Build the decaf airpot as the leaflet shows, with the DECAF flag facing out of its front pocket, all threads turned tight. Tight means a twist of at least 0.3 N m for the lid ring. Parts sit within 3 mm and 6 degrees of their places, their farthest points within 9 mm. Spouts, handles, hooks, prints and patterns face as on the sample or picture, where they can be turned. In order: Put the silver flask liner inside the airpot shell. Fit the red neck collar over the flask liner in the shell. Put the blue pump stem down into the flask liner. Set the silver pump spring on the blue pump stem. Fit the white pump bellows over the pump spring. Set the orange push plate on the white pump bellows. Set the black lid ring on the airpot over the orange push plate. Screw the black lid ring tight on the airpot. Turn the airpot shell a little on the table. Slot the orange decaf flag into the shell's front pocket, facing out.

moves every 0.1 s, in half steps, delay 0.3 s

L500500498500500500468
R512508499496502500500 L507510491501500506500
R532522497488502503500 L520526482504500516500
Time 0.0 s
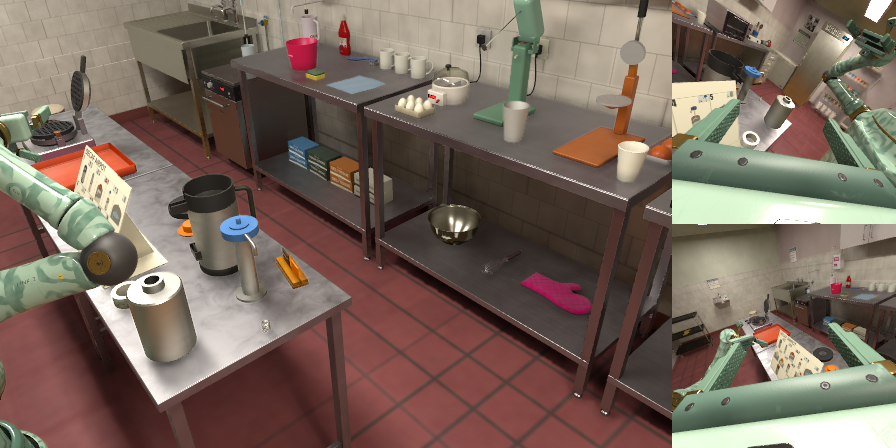C532 R329592521481507598598496519110e392633447 L280643582589507455459470414110e193691573

R552534495478504506500 L532540473506498526500
R566546494471508507500 L535546467507498531500
R569550491468510505500 L535548469507498535500
R569550489467512507500 L533548471507496535500
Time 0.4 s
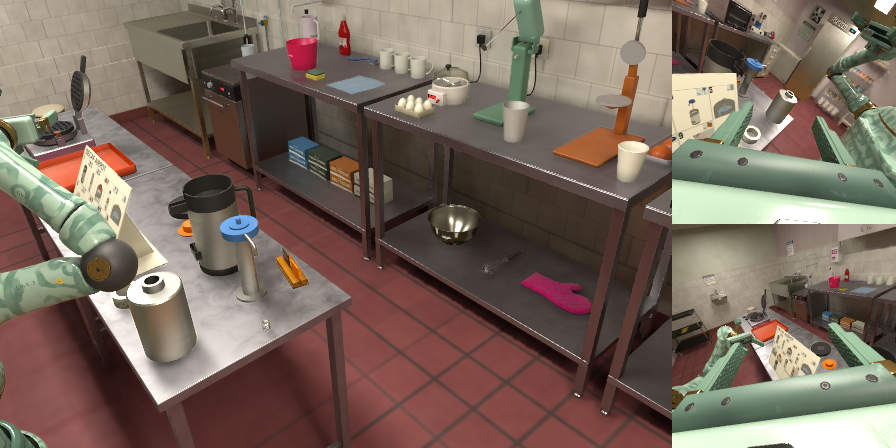C532 R334595520483513598598498518110e393635445 L283647580588515455461468413078e193689574

R567548488467512507500 L531546471509494535500
R563546486466512505500 L529544471509496535500
R561546486468514505500 L528544473507496535500
R559546486468514505500 L528542475507494533500
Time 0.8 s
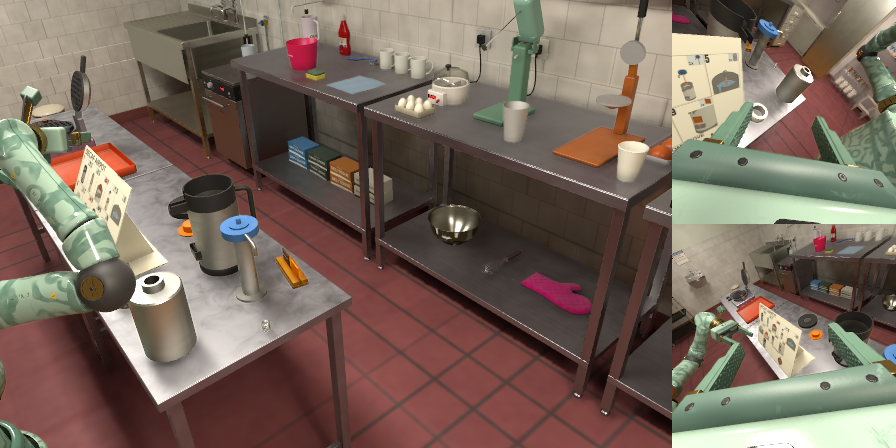C532 R349606519489536593599507509110e394638435 L291658573582540459472464411078e192682578

R559546486468514505500 L528540473509494533500
R559544484468516505500 L528540473509494535500
R559546484468518505500 L526540475509492535500
R559546484468518503500 L524540476511492533500
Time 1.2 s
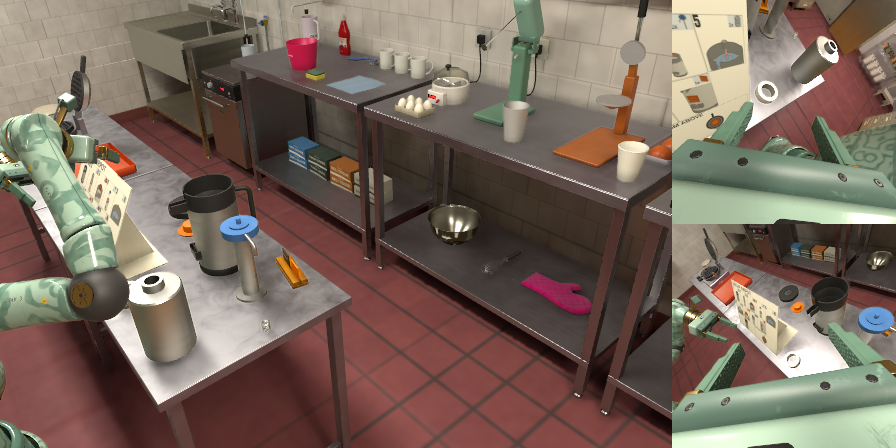C532 R363616516495557582599512497110e394637429 L297668567570562464485464408078e198674584

R559546482468518503500 L524540474511492533500
R559546482470518503500 L526538473511492533500
R561548482470518501500 L526538473511492533500
R560552480470518501500 L526538473513492531500
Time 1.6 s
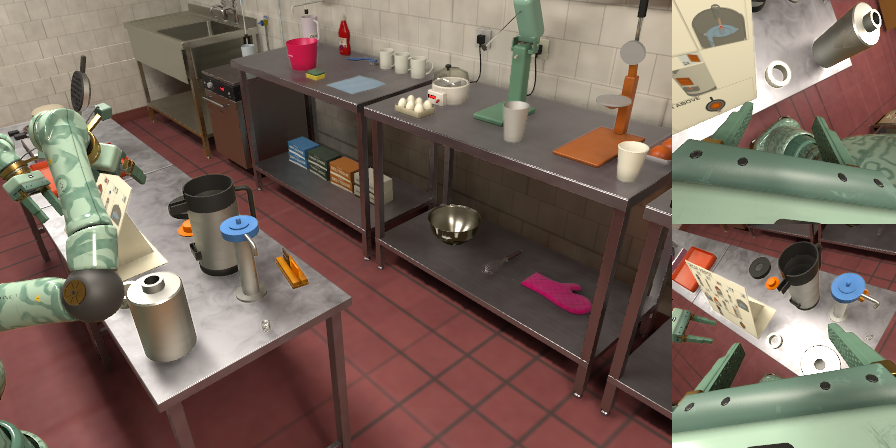C532 R376626513503575566597513481110e393635426 L303677561552581473498470405078e212670590

R562554480470518499500 L525538471513490531500
R565554482470520499500 L525540471513490533500
R557548485476518498500 L527542469513492531500
R543538488482512498500 L527542467513492531500
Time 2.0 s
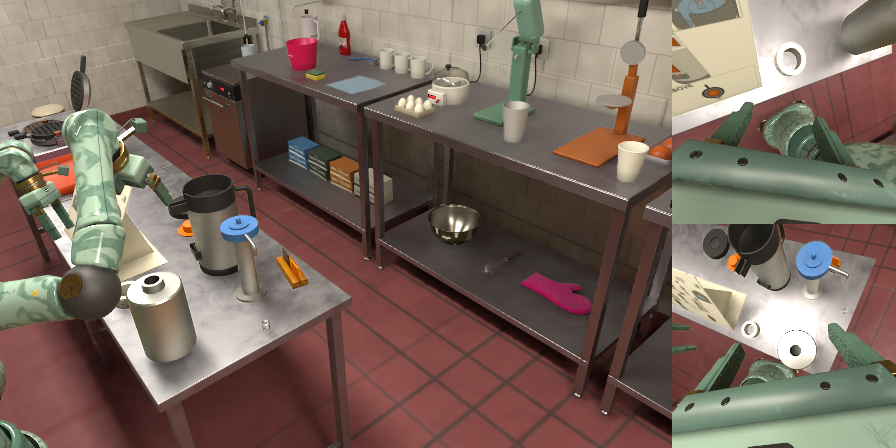C532 R390638509509588547594508466110e393633425 L309686555532594484511480403078e229665592

R525524492490506499500 L525538467513492527500
R508508497496504498500 L521532472512492521500
L514520483507494513500
L505508491
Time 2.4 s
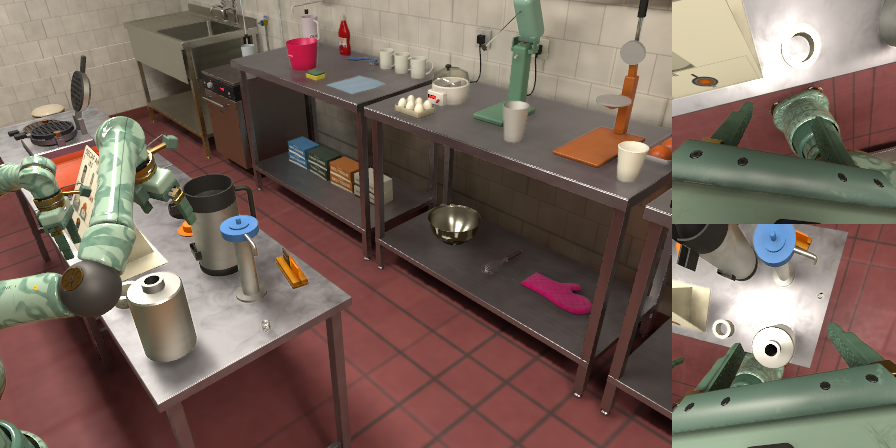C532 R401647506514594530589501455110e393633426 L315696549508600495521494402078e249660590

R498498500
hold
hold
hold
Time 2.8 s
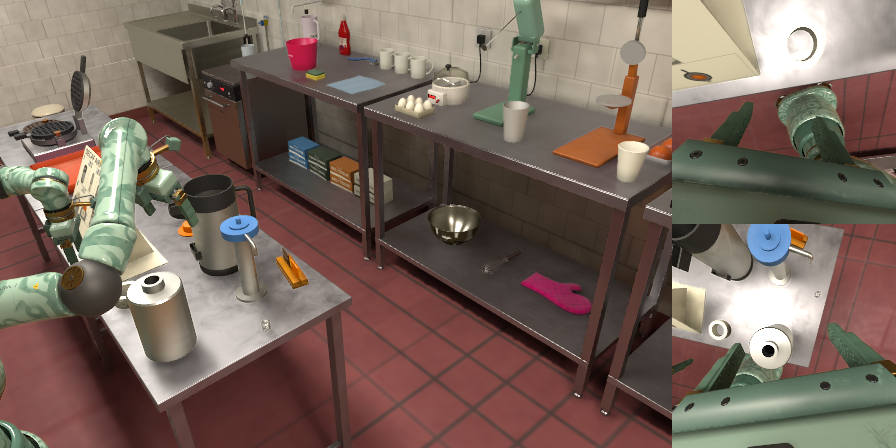C532 R401648506515595529589500454110e393633427 L317700545500600500524500403078e259658586

R498496498 L498496500
R498486498e498488496 L498486500e498476500
R498470498e493470495 L498472498e494446497
R496456496502500500500e491454495 L498456498e489424493
R496446496e489446495 L498446498e489416491
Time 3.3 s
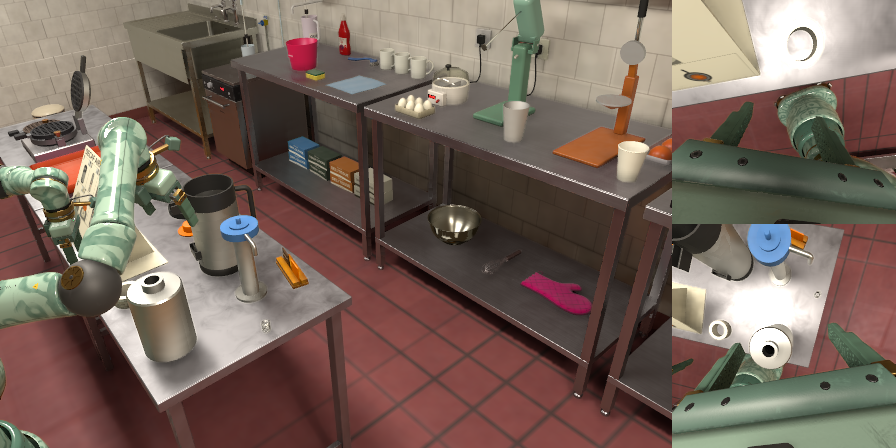C532 R401648505515595529589500454110e393633426 L317699546500600500524500403078e259658586

R498446498e490444497 L498444498502500500500e491418491
R500452500e490448499 L500450500e491428491
R500458502e492452499 L502458500e491438491
R500458500e492452499 L500458500e491438491
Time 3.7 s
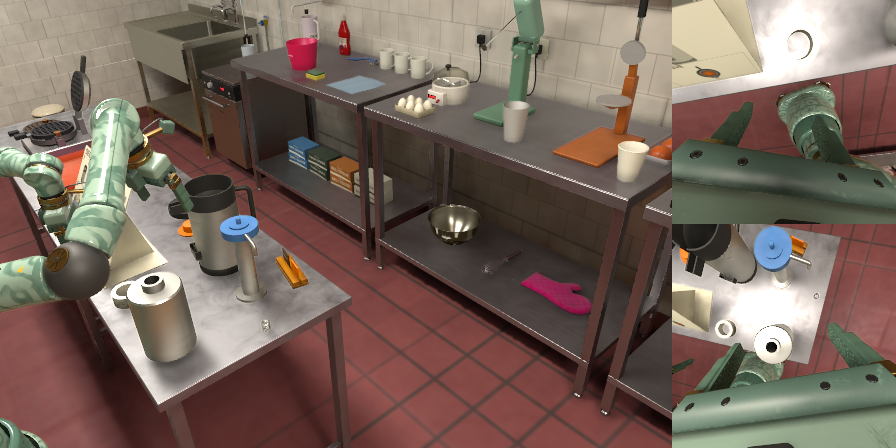C532 R401637505515594530589500454110e391623425 L317689545500600500524500403078e257643585

R500460500e492454499 L498460500498502500500e491440491
R500468500e494458497 L500468500e491444491
R500482502e496470496 L500480502e495456492
L500494500e500480496
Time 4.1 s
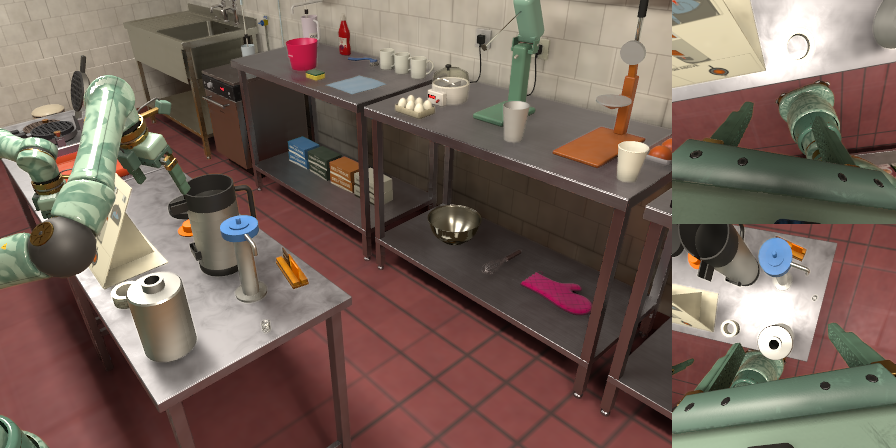C532 R401627505515594529589500454110e389612425 L317679545500600501524501403078e255628583

R502502500 L500500500e498492500
Le500498500
R498496500500500500500
hold
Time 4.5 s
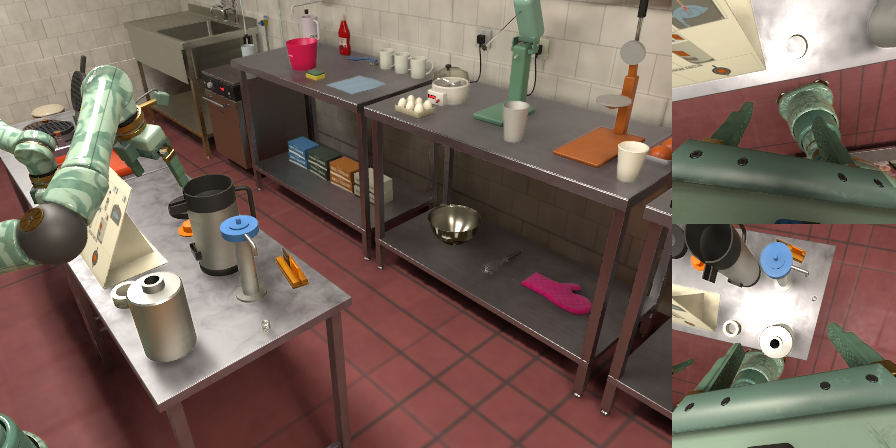C532 R401625505515594529589500454110e388606425 L317676545500600500523500403078e254619581

R498496498 B500500498
B502502491
B505504481
B508505471
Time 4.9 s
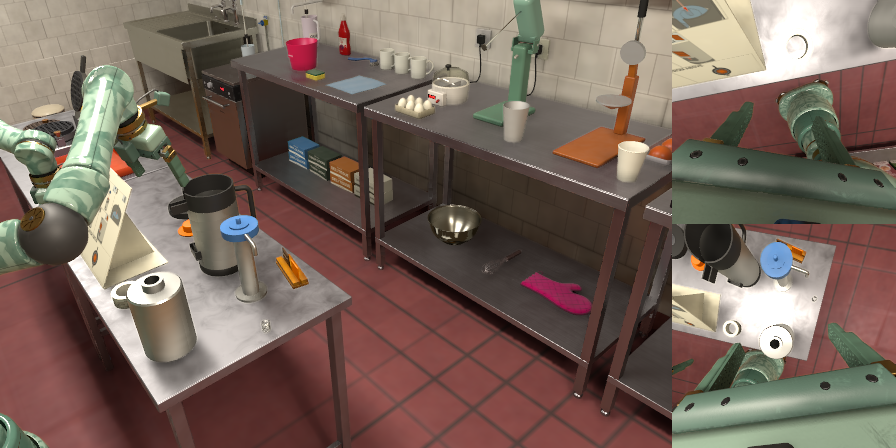C532 R401625506515594529589500454110e388606425 L317676546500600500523500403078e254619582

B511506462
B514508452
B516510444
B517511437
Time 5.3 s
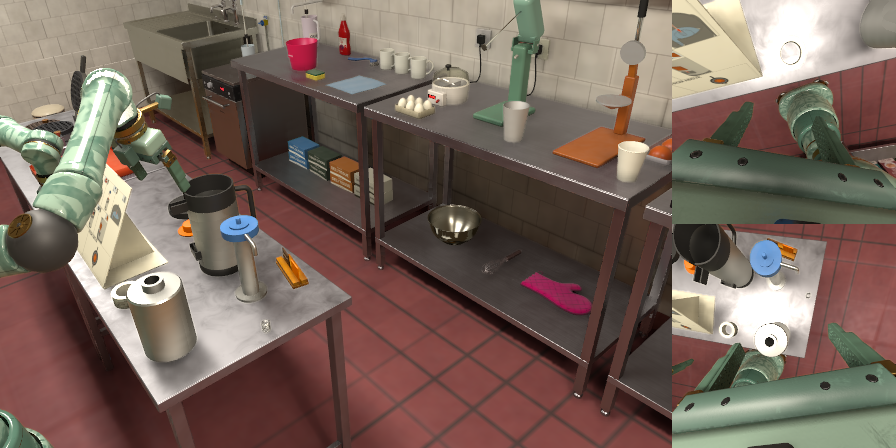C532 R404624499517594528585500448110e386606420 L323676544500600500517500401078e261619584

B519512431
B520512426
B521513423
B522513422
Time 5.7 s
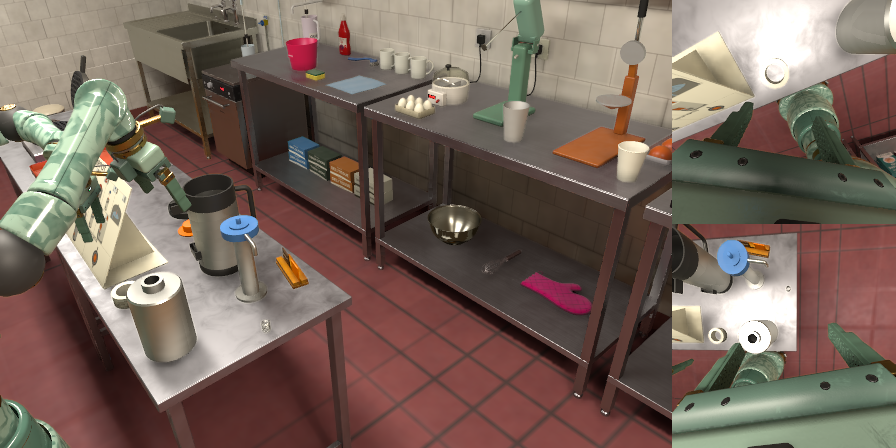C532 R411624480522594525575500433110e379606407 L339676540500600500499500400078e283619589

B522513422
B522513423
B521513425
B520512429
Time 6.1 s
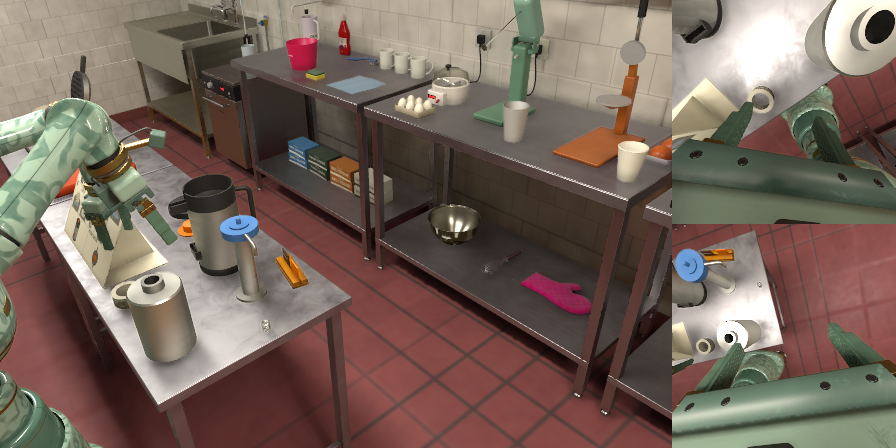C532 R414624454527594519557500418110e366606391 L358676529500600500475500403078e315619590

B518511434
B517510440
B515509448
B512507457
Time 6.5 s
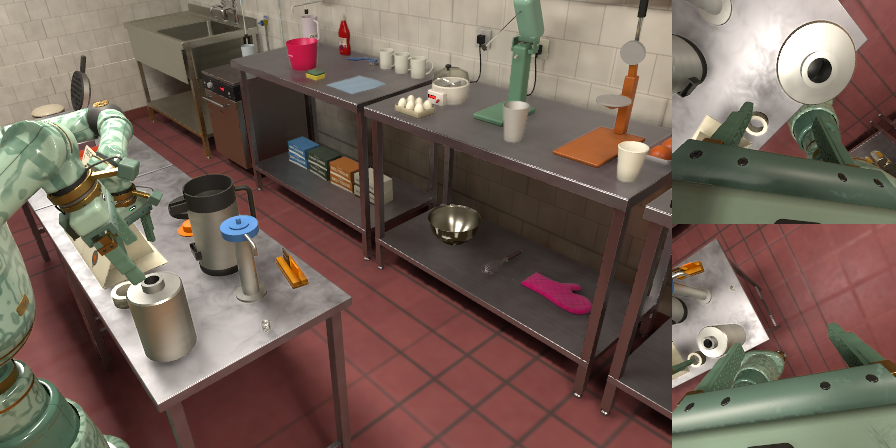C532 R411624430531594512537500407110e349606378 L373676515500600500454500411078e345619584

B509506466
B506504475
B503502486
hold
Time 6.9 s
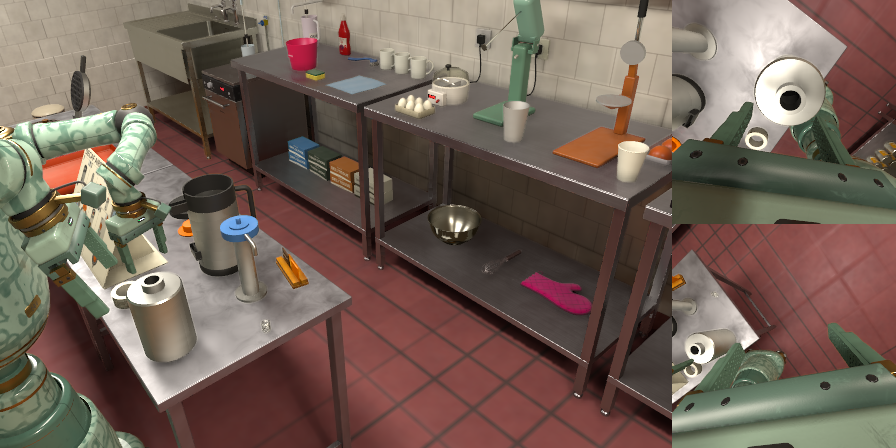C532 R406624414532594508523500403110e336606372 L381676504500600500441500419078e366619576

hold
hold
hold
hold
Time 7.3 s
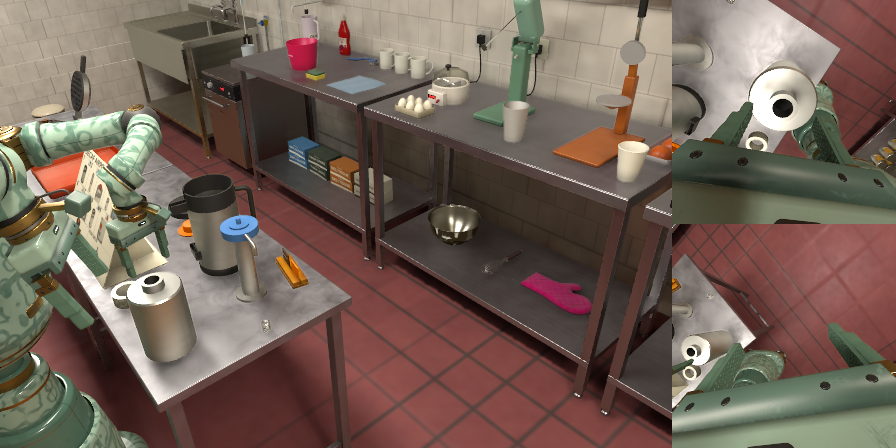C532 R404624410532594507519500402110e332606370 L383676501500600500439500421078e371619572

L494514503500498500500
L489530507
L489538507500498500500
L492538505500498500500
L496538502500498500500
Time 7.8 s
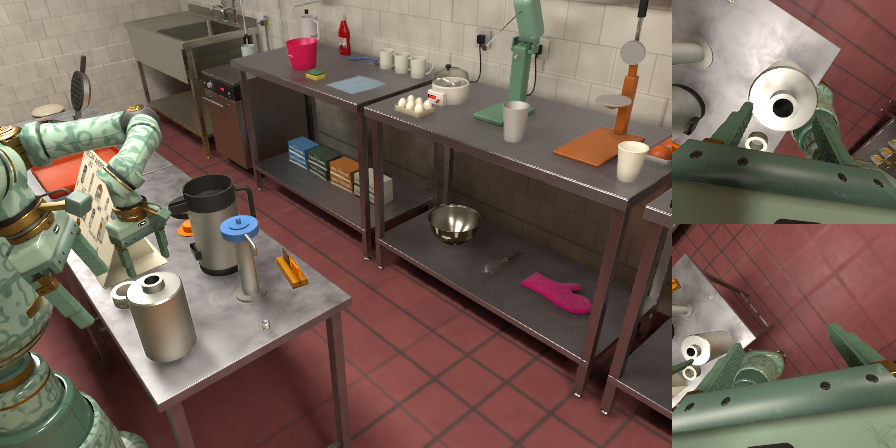C532 R404624410532594507519500402110e332606370 L382677501500600500439500421078e371619573

L498536502
L498534502
L500528500
L500516500
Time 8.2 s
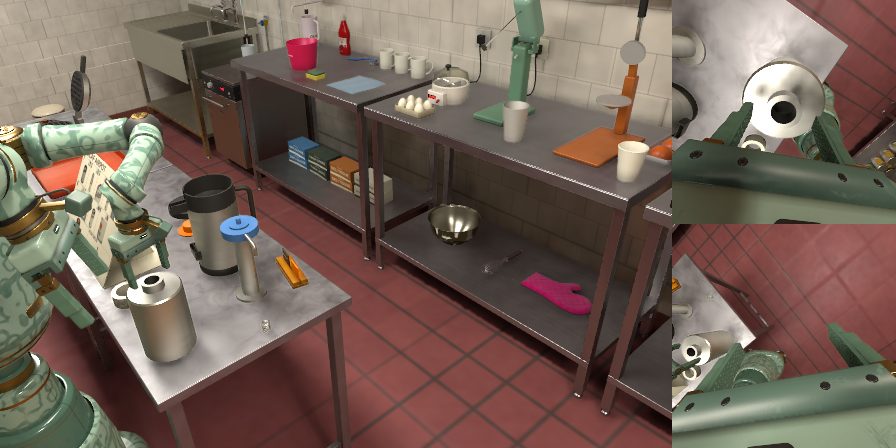C532 R404624410532594507519500402110e332606370 L381686502500600500440500420078e371625574

hold
hold
L498498500500500500462
hold
